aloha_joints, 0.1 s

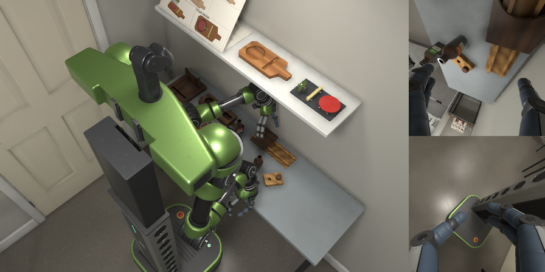R joints -10 -25 117 -26 -102 -147, 200 -245 90, -65 -8 -75, -63 61 48, 32, tips 0 -25 145, 12 24 146, -12 24 147. L joints -21 28 73 12 -71 -146, 599 -78 170, -29 -46 -84, 95 0 -33, 126, tips 0 75 146, 12 -74 147, -12 -74 147. Torso joints 777. Base. Camera -297 -569 1617, 37 40 -84, 73 -69 0
[-0.362, 0.482, 1.277, 0.207, -1.244, -2.549, 1.00, 0.000, 0.075, 0.146, 0.012, -0.074, 0.147, -0.012, -0.074, 0.147, -0.167, -0.428, 2.051, -0.458, -1.788, -2.571, 0.26, 0.000, -0.025, 0.145, 0.012, 0.024, 0.146, -0.012, 0.024, 0.147, 0.777, 0.000, 0.000, 0.000]

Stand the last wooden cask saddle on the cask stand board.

[-0.396, 0.417, 1.295, -0.062, -1.073, -2.627, 1.00, 0.000, 0.074, 0.146, 0.012, -0.073, 0.147, -0.012, -0.074, 0.147, -0.168, -0.428, 2.051, -0.458, -1.789, -2.571, 0.25, 0.000, -0.025, 0.146, 0.012, 0.024, 0.146, -0.012, 0.024, 0.147, 0.777, 0.000, 0.000, 0.000]
